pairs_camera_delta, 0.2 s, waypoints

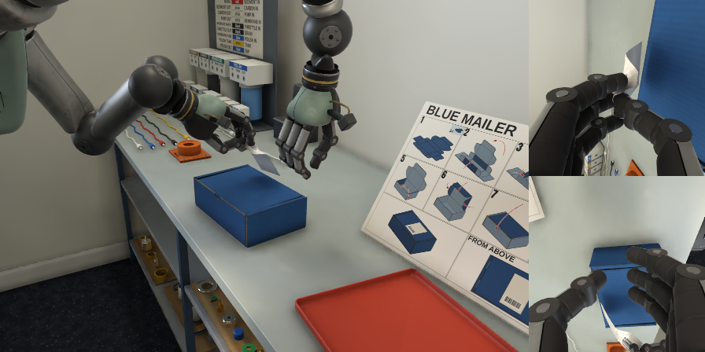R 78 -25 787, -9 86 51, -83 22 -51, 20, tips 0 -20 145, 23 18 146, 0 18 147, -23 18 147. L -46 -80 920, 67 34 66, -47 88 3, 0, tips 0 5 144, 23 1 144, 0 -8 147, -23 2 144. Base. Camera 1265, 0 -92 -39

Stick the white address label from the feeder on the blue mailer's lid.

R: position x=-2 y=-8 z=+42 rotation rx=-1.7 ry=+1.2 rz=-3.8 grip=+1 thumb thumb_x=+0 thumb_y=-1 thumb_z=+0 index index_x=+0 index_y=+1 index_z=+0 middle middle_x=+0 middle_y=+0 middle_z=+1 ring ring_x=+0 ring_y=+0 ring_z=-1 | L: position x=+14 y=+17 z=-21 rotation rx=-0.1 ry=+0.1 rz=+0.1 thumb thumb_x=+0 thumb_y=-6 thumb_z=-2 index index_x=+0 index_y=+0 index_z=+0 middle middle_x=+0 middle_y=+14 middle_z=-6 ring ring_x=+0 ring_y=+0 ring_z=+0
